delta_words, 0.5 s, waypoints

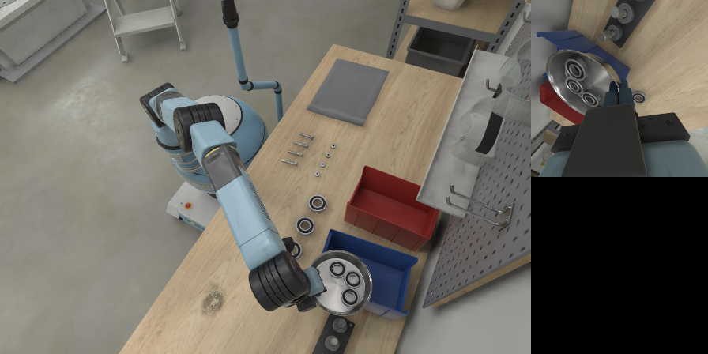R 34 800 164, 31 95 10, -90 32 -29, 7. Camera 982, -8 85 52, 100 10 0

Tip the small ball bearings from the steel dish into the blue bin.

R right 29 down 5 near 8 tipright 1 close 7
